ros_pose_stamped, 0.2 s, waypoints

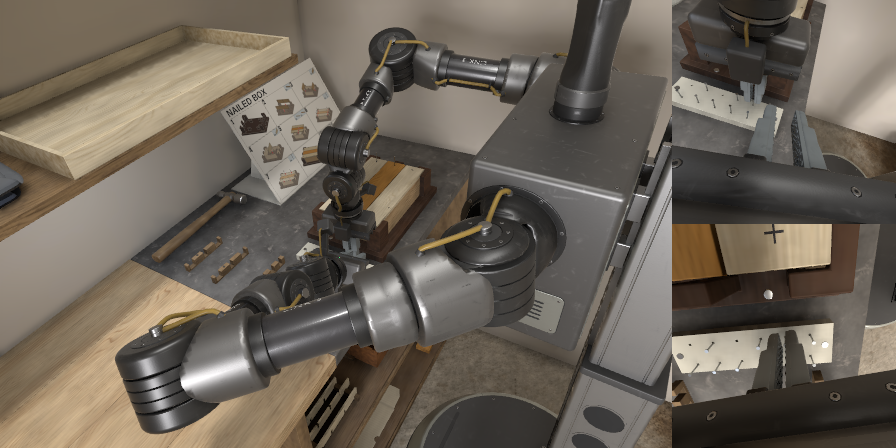R 450 -5 843, 1 -4 -100, -99 -17 0, 5. L 391 69 914, 14 -86 -48, -99 -16 0, 18. Base. Camera -35 672 1589, 48 -62 -62, -83 -56 -9
right_pose: {position: {x: 0.4500, y: -0.0052, z: 0.8430}, orientation: {x: 0.763, y: -0.646, z: 0.015, w: 0.013}}
right_gripper: {position: 0.0054}
left_pose: {position: {x: 0.3910, y: 0.0688, z: 0.9143}, orientation: {x: 0.656, y: -0.557, z: 0.389, w: 0.328}}
left_gripper: {position: 0.0179}
base: {forward: 0.0000, left: 0.0000, turn_left: 0.000}

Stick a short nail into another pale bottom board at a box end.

right_pose: {position: {x: 0.4500, y: -0.0052, z: 0.8434}, orientation: {x: 0.763, y: -0.646, z: 0.015, w: 0.013}}
right_gripper: {position: 0.0000}
left_pose: {position: {x: 0.3909, y: 0.0684, z: 0.9139}, orientation: {x: 0.656, y: -0.560, z: 0.386, w: 0.326}}
base: {forward: 0.0000, left: 0.0000, turn_left: 0.001}
